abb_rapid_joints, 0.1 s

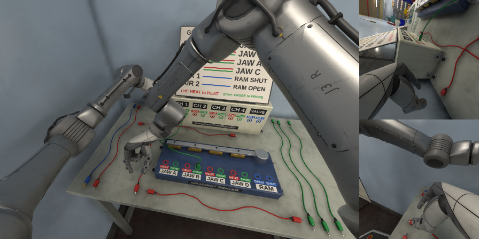R joints 122 13 -128 92 -139 -36 -80, 412 148 110, -50 6 -86, 8 100 3, 14, tips 15 29 134, 16 73 136, 7 47 80, -11 44 71. L joints 63 27 -31 60 77 -62 -87, 874 125 115, 62 -7 -78, 14 99 2, 15, tips 15 -29 134, 16 -72 135, 7 -47 80, -11 -43 72. Torso joints 738. Base. Head 0 41. Camera 142 2 584, 75 0 -66, 0 -100 0
T_ROB_R: MoveAbsJ [122.5,12.9,-128.3,92.3,-139.3,-35.8,-80.1], vmax, fine, tool0;
T_ROB_R: g_MoveTo 14.4;
T_ROB_R: Set_thumb [15.1,29.3,134.1];
T_ROB_R: Set_index [16.2,72.6,135.5];
T_ROB_R: Set_middle [7.0,47.2,80.0];
T_ROB_R: Set_ring [-10.9,43.6,71.1];
T_ROB_L: MoveAbsJ [62.7,26.9,-31.1,59.8,77.1,-61.9,-86.6], vmax, fine, tool0;
T_ROB_L: g_MoveTo 14.7;
T_ROB_L: Set_thumb [15.0,-28.8,134.4];
T_ROB_L: Set_index [16.3,-72.4,135.2];
T_ROB_L: Set_middle [6.7,-47.1,80.1];
T_ROB_L: Set_ring [-10.7,-43.4,71.5];
Set_torso [737.8];
Set_base [0.0,0.0,0.0];
Set_head [-0.1,41.3];

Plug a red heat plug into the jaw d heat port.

T_ROB_R: MoveAbsJ [119.1,8.5,-128.7,87.6,-140.7,-36.1,-79.1], vmax, fine, tool0;
T_ROB_R: g_MoveTo 13.9;
T_ROB_R: Set_thumb [15.0,29.3,133.4];
T_ROB_R: Set_index [16.2,72.7,135.3];
T_ROB_R: Set_middle [6.9,46.6,79.3];
T_ROB_R: Set_ring [-10.9,43.6,70.5];
T_ROB_L: MoveAbsJ [62.1,23.7,-30.6,53.1,78.1,-57.8,-93.5], vmax, fine, tool0;
T_ROB_L: g_MoveTo 14.1;
T_ROB_L: Set_thumb [14.9,-28.5,134.2];
T_ROB_L: Set_index [16.3,-72.5,135.5];
T_ROB_L: Set_middle [6.3,-46.7,79.7];
Set_base [0.2,0.1,0.0];
